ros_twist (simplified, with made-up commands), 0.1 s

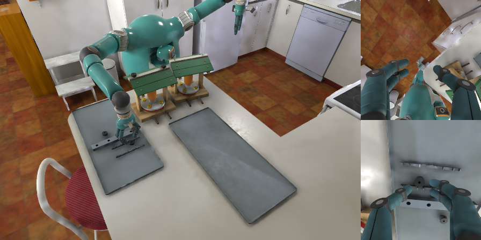R 564 -426 53, 0 0 -100, 14 -99 0, 35, tips 0 -26 146, 12 26 147, -12 25 146. L 343 399 317, 0 0 -100, 65 -76 0, 50, tips 0 34 146, 12 -33 146, -12 -33 146. Base. Camera 1319 -614 874, -61 39 -69, 53 85 0

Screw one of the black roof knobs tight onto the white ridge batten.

right_twist: {linear: {x: 0.007, y: 0.011, z: -0.089}, angular: {x: 0.00, y: 0.01, z: 0.04}}
right_gripper: {position: 0.035}
right_thumb: {thumb_x: 0.000, thumb_y: 0.000, thumb_z: 0.000}
right_index: {index_x: 0.000, index_y: 0.000, index_z: 0.000}
right_middle: {middle_x: 0.000, middle_y: 0.000, middle_z: 0.000}
left_twist: {linear: {x: 0.000, y: 0.000, z: 0.000}, angular: {x: 0.00, y: 0.00, z: 0.00}}
left_gripper: {position: 0.050}
left_thumb: {thumb_x: 0.000, thumb_y: 0.000, thumb_z: 0.000}
left_index: {index_x: 0.000, index_y: 0.000, index_z: 0.000}
left_middle: {middle_x: 0.000, middle_y: 0.000, middle_z: 0.000}
cmd_vel: {linear: {x: 0.000, y: 0.000}, angular: {z: 0.00}}
